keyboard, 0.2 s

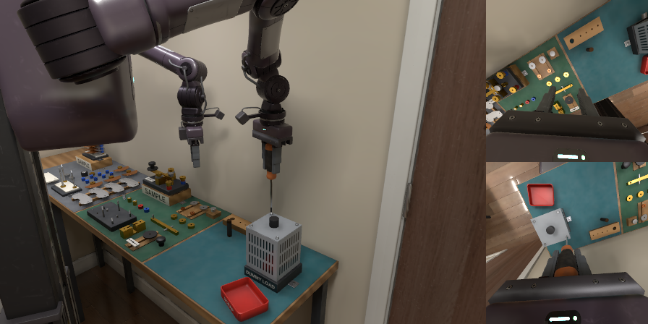R 71 348 876, 0 100 0, -55 0 84, 29. L -159 401 1070, 0 100 0, 24 0 -97, 44. Base. Camera 647, 0 36 93, 100 1 0

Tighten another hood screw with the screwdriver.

R> f2 x29
